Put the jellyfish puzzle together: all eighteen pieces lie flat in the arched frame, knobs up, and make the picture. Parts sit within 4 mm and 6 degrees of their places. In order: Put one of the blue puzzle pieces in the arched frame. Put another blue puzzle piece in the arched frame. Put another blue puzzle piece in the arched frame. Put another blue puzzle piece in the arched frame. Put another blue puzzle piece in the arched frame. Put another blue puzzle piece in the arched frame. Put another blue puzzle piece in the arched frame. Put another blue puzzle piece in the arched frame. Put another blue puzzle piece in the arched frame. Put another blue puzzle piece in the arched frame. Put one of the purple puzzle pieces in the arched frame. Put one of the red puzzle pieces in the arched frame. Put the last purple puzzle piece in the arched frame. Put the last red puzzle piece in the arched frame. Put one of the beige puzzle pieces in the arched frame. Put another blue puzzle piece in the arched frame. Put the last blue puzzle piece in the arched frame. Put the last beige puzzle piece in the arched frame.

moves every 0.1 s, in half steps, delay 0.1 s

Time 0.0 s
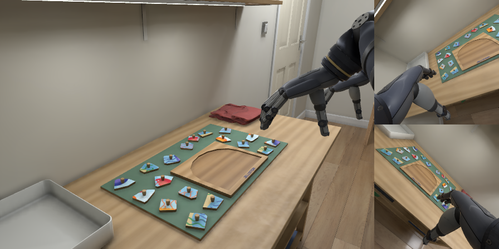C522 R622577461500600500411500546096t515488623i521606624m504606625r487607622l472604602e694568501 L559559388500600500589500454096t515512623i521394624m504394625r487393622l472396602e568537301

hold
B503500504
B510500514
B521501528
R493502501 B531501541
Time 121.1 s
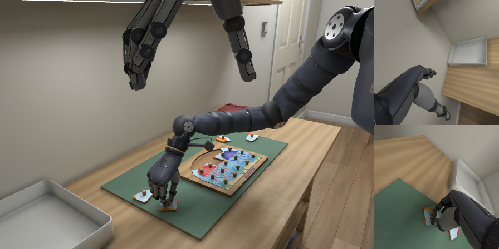C522 R486629418500600500439500421003t515532624i516557625m506544574r490540566l479539559e573580466 L503516324500600500599500511096t515512623i521394624m504394625r487393622l472396602e559494257

R501474501m500500497r500500497
R506466508500508500500m500500497r500500497l500500498
R512464519500518500500m500500497r500500497l500500498
R523466534500534500500m500500497l500500498
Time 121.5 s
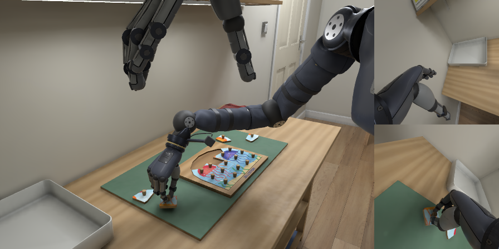C522 R487623420500600500435500424002t515534624i516557626m507544570r490540562l479539556e575579469 L503516324500600500599500511096t515512623i521394624m504394625r487393622l472396602e559494257

R532470551500550500500
R543478566500564500500m500500498r500501499l500501499
R549484574500572500500e589518503
R551492577500578500500
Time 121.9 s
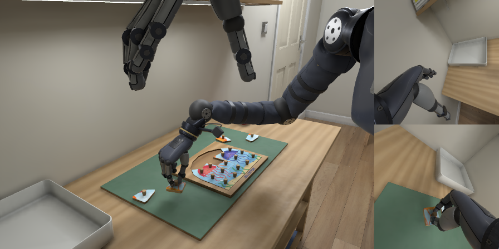C522 R495618432500600500410500456002t516534624i516557626m507544567r490540560l479540554e591581474 L503516324500600500599500511096t515512623i521394624m504394625r487393622l472396602e559495257

R551498577501580499500m500500499r500501499
R550502579501578499500
R549502580501578499500
R552502580501580499500
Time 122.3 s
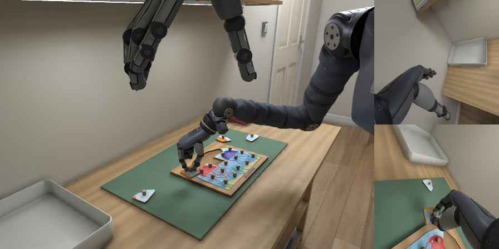C522 R506617449500600499401500513002t516534624i516557626m507544566r490541559l479540554e607586466 L503516324500600500599500511096t515512623i521394624m504394625r487393622l472396602e559494257

R552502580501580499500
R550502579501578499500
R550504576501576499500
R545510569501570499500
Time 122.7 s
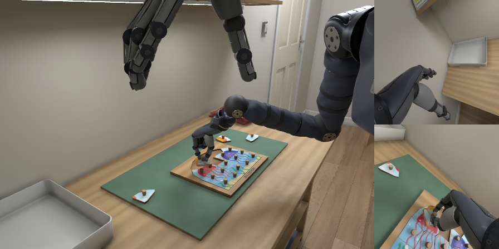C522 R517617467499600499425500567002t516534624i516557626m507544566r490541559l479540554e614590455 L503516324500600500599500511096t515512623i521394624m504394625r487393622l472396602e559494257

R539518561501562499500
R530524547503548497500
R521526533500534497500
R511522518500520497500
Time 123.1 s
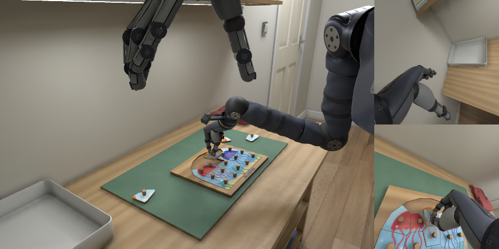C522 R525620479499600500459500591002t516534624i516557626m507544566r490541559l479540554e613593448 L503516324500600500599500511096t515512623i521394624m504394625r487393622l472396602e559494257

R506518508501510499500
R501512501
R500508500
hold
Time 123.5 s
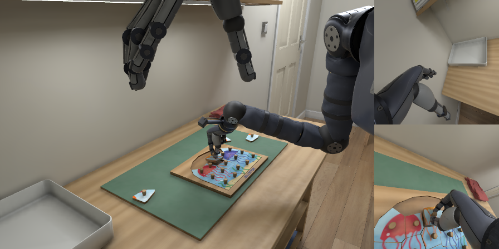C522 R526624481500600500466500594002t516534624i516557626m507544566r490541559l479540554e613593446 L503516324500600500599500511096t515512623i521394624m504394625r487393622l472396602e559494257

hold
hold
R501502501
R503504503500498500500
R503508503
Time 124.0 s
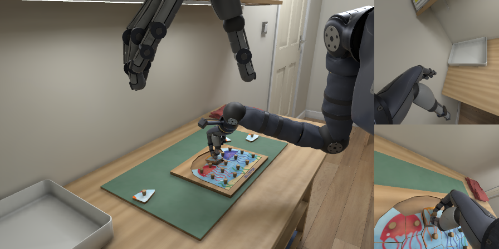C522 R526625481500600500465500594002t516534624i516557626m507544566r490541559l479540554e614593447 L503516324500600500599500511096t515512623i521394624m504394625r487393622l472396602e559494257

R501512501
R504512498
R506508497t501505499i500495499
R504506498t500502500i500498500
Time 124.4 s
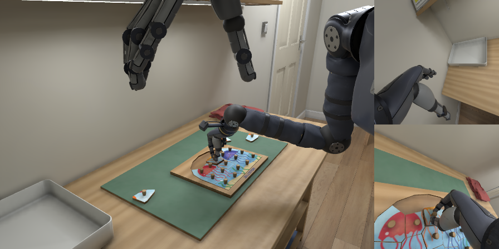C522 R527627481500600500465500594002t516534624i516558626m507544566r490541559l479540554e615593446 L503516324500600500599500511096t515512623i521394624m504394625r487393622l472396602e559494257

R501504499t500499500i500501500
Rt500498500i500502500
Rt500497499i500503499
Rt500497500i500504500
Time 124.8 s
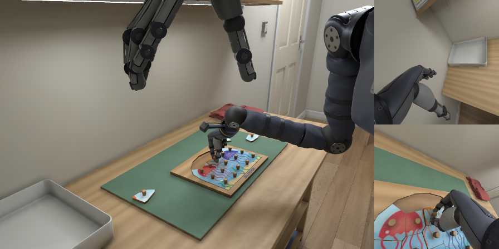C522 R527627481500600500465500594005t515532624i516559626m507544566r490541559l479540554e615593446 L503516324500600500599500511096t515512623i521394624m504394625r487393622l472396602e559494257

R500500500i500505500m500500501r500500501l500500501
R500498500t500497500i499505500m500501503r500500502l500499502
R500488500i499504500m500501504l500499504
R501476501t500498500m500501504r500500502e498498511
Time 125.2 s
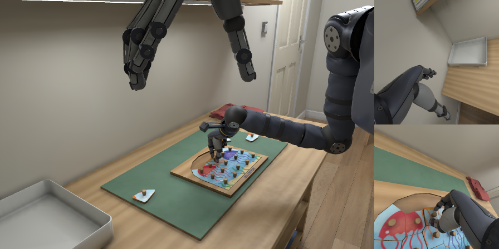C522 R527626481500600500465500594012t515528624i515565626m507545569r490541561l478540556e615593446 L503516324500600500599500511096t515512623i521394624m504394625r487393622l472396602e559494257

R509466511500502500500r500500502l501499503e501496517
R519464523500506500500m499500502l500500502
R537474545500512500500m499500502r500500502
R554488563500516500500r499500502l500500501
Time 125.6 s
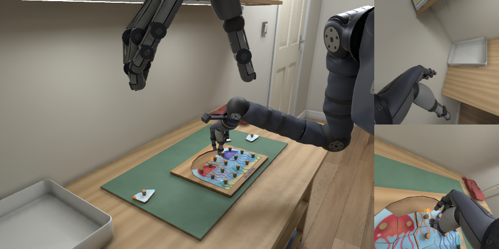C522 R531620486500600500470500595014t515527624i515566626m506545572r490541563l478539559e617592449 L503516324500600500599500511096t515512623i521394624m504394625r487393622l472396602e559495257

R569494582500520500500m500500501
R579498594500524500500m500499501r500500502
R584500598500526500500r500499501e539482520
R584500598500526500500m500499501r500499501
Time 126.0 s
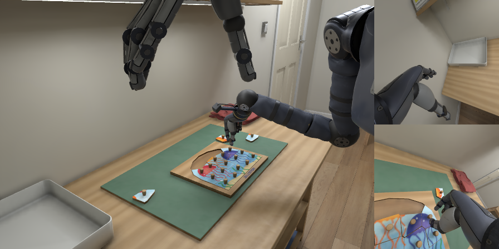C522 R548619506500600500486500599013t515527624i515566626m506544573r490541565l478539560e625589452 L503516324500600500599500511096t515512623i521394624m504394625r487393622l472396602e559495257

R582500600500526500500m500500501
R582500597501524499500m500500501
R575498587501522499500
R564500575500520500500e512486522
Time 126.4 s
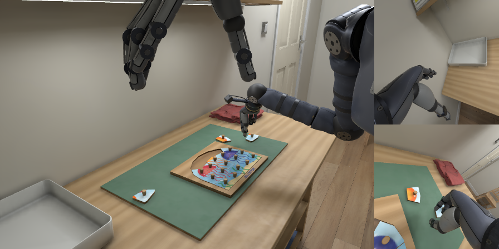C522 R565619527500600500504500600013t515527624i515566626m506544574r490540566l478539560e630586456 L503516324500600500599500511096t515512623i521394624m504394625r487393622l472396602e559495257

R549510559500516500500e509488517
R536520541501510499500
R521520525503506500500
R510516512
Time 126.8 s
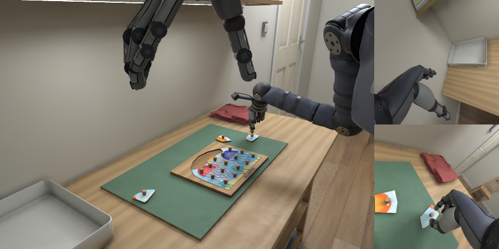C522 R573622537500600500513500599013t515527624i515566626m506544574r490540566l478539560e631584459 L503516324500600500599500511096t515512623i521394624m504394625r487393622l472396602e559494257

R504510504500502500500
R501506501
hold
hold
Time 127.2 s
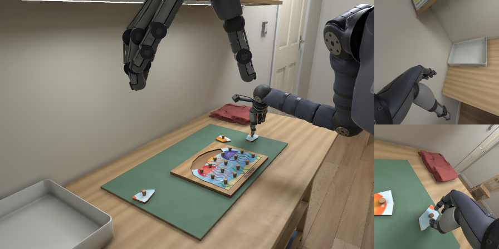C522 R574624537500600500514500599013t515527624i515566626m506544574r490540566l478539560e631584458 L503516324500600500599500511096t515512623i521394624m504394625r487393622l472396602e559494257

hold
R500512500t500501500
R500524500i500498499
R500522500t500502500
R500514500t500504500i500495500
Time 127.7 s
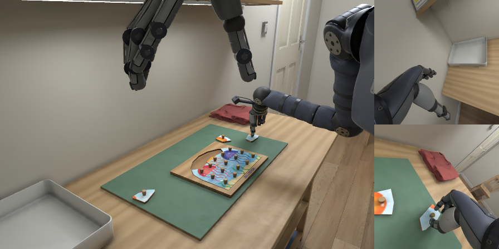C522 R574627537500600500514500599012t515528624i515565625m506544574r490540566l478539560e630585458 L503516324500600500599500511096t515512623i521394624m504394625r487393622l472396602e559494257

R500510500t500504500
Rt500504500i500496500
Rt500504500i501494500
Rt500504500i501494500
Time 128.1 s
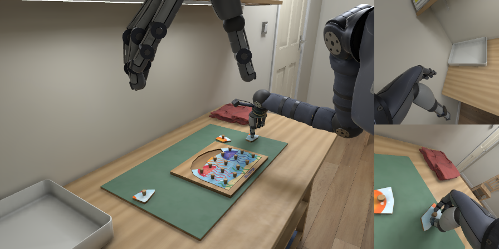C522 R574629537500600500514500599005t515532624i516561626m506544574r490540566l478539560e630585457 L503516324500600500599500511096t515512623i521394624m504394625r487393622l472396602e559494257

Rt500504500
Rt500502499i500497499
Rt500506498i500494497m500500497r500500498l501501498
R500488500i501494497r500500497
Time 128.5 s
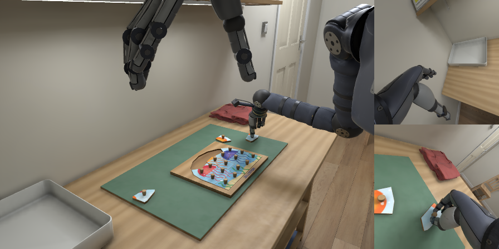C522 R574629537500600500514500599003t515533624i516558626m506544574r490540565l479539559e630585457 L503516324500600500599500511096t515512623i521394624m504394625r487393622l472396602e559494257

R499476499t500508498i501493498m500500497l501500497
R496466496501492499500m500500497r500500497l500500498
R490462491501480499500m500500497r500500497l500500498
R481464482500466500500t501506498m500500497l500500498
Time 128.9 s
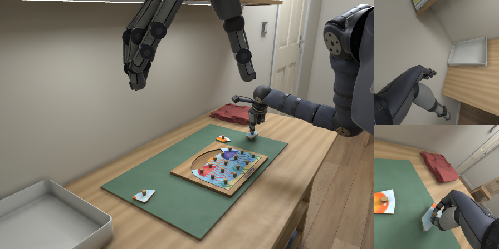C522 R573622536500600500507500600002t515534624i516558626m506544570r490540562l479540556e632584459 L503516324500600500599500511096t515512623i521394624m504394625r487393622l472396602e559494257

R471472476499450501500e542474517
R463480469500436500500m500500497r500501498l500501498e551464522
R457486464500426500500
R452492461499420501500
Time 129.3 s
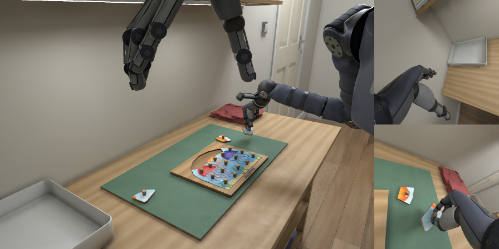C522 R565617530501600500462500593002t515534624i516557626m506544567r490541559l478540554e642576463 L503516324500600500599500511096t515512623i521394624m504394625r487393622l472396602e559495257

R452496461499420501500
R454500461499420501500
R454500461499420501500
R453500462499420501500
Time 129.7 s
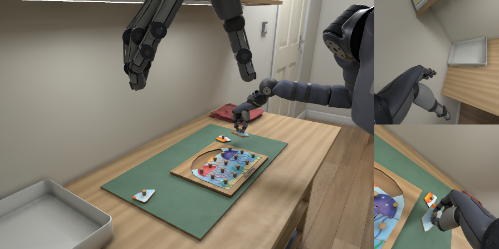C522 R555617521501600500416501554002t515534624i516557626m506544566r490541559l478541554e647564474 L503516324500600500599500511096t515512623i521394624m504394625r487393622l472396602e559495257

R453500462499422501500e480464552
R453500462499422501500e464482543
R452500461499420501500e454482547
R452500461500420500500
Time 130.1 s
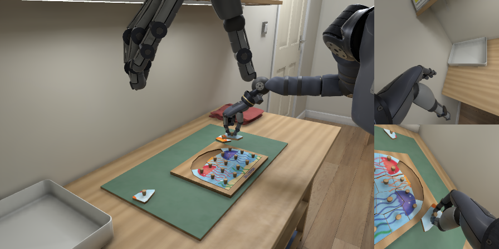C522 R544617513501600500400501497002t515534624i516557626m506544566r490541559l478541554e640557485 L503516324500600500599500511096t515512623i521394624m504394625r487393622l472396602e559494257

R453500462500420500500
R453500462499420501500
R453500462499422501500
R457506466500430500500
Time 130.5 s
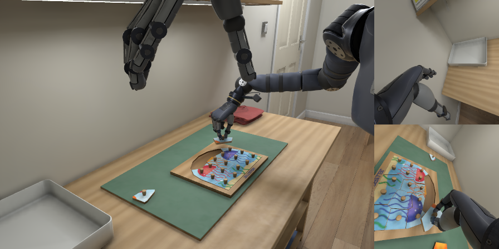C522 R534617504500600500419500441002t515534624i516557626m506544566r490541559l478541554e624555494 L503516324500600500599500511096t515512623i521394624m504394625r487393622l472396602e559495257

R463514472500440500500
R474520479500452500500
R482522484500466500500
R490520491500480500500
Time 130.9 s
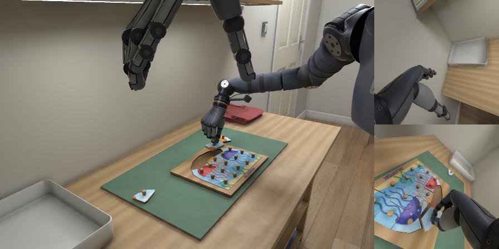C522 R528621499500600500446501416002t515534624i516557626m506544566r490541559l478541554e610555498 L503516324500600500599500511096t515512623i521394624m504394625r487393622l472396602e559495257

R494516495500490500500
R499510499
R500504500
R501502499
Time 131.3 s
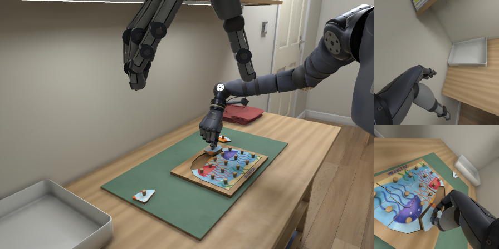C522 R527624498500600500450501413002t515534624i516557626m506544566r490541559l478541554e608556497 L503516324500600500599500511096t515512623i521394624m504394625r487393622l472396602e559495257

hold
R500500500
hold
hold
R500500497500504500500t502507499r500501500
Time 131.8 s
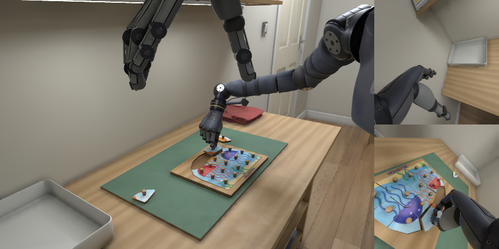C522 R527624498500600500450501413002t515534624i516557626m506544566r490541559l478541554e608556497 L503516324500600500599500511096t515512623i521394624m504394625r487393622l472396602e559495257

R501500496499508501500
R501504496500506500500
R501506499
R500506500
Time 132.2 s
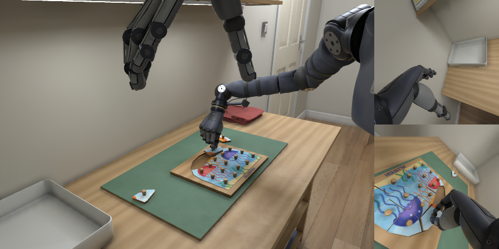C522 R527625498500600500447501415002t516534625i516557626m506544566r490542559l478541554e609557497 L503516324500600500599500511096t515512623i521394624m504394625r487393622l472396602e559495257

R500506500
R501504499
R503502497
R503506497
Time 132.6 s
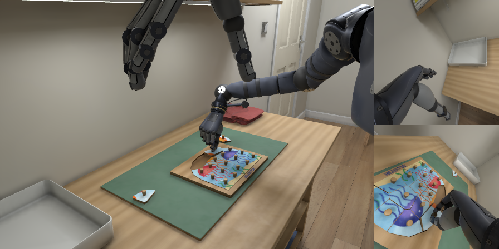C522 R527626497500600500447501415002t516534625i516557626m506544566r490542559l478541554e609557497 L503516324500600500599500511096t515512623i521394624m504394625r487393622l472396602e559495257

R501510499t501505499i501495499
R500508500t500502500i500498500
R500504500t500499500i500501500
Rt500498500i500502500
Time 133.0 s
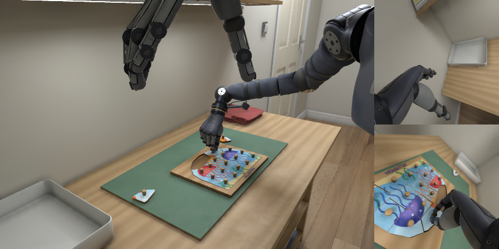C522 R527627497500600500447501415003t516533625i516558626m506544566r490542559l478541554e609558496 L503516324500600500599500511096t515512623i521394624m504394625r487393622l472396602e559495257

Rt500497499i500503499
Rt500496500i499504500
Rt500498500i499505500m500500502r500500502l500499502
Rl500499504
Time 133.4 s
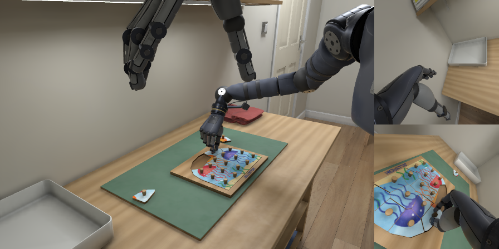C522 R528627497500600500447501415008t516529625i515561626m506544566r490542559l478540554e609558496 L503516324500600500599500511096t515512623i521394624m504394625r487393622l472396602e559495257

R500498500t499499500i499505500m500500502
R500488500t500498500m500500502r500500502l501499504
R499474499t499498500m500500502l501500502
R493466490i500501500m500500502r500500502
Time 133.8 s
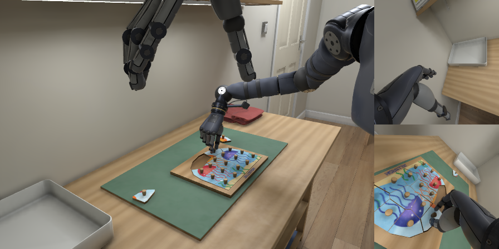C522 R527625497500600500447501415012t515528625i515566626m506544569r490542562l479539559e609557497 L503516324500600500599500511096t515512623i521394624m504394625r487393622l472396602e559495257

R482464481500498500500m500500502r500500502l500500501
R466474463500496500500m500500502e479490508
R449488446500496500500m500500502r500500502e463498504
R436496431499494501500m500500502r500499501
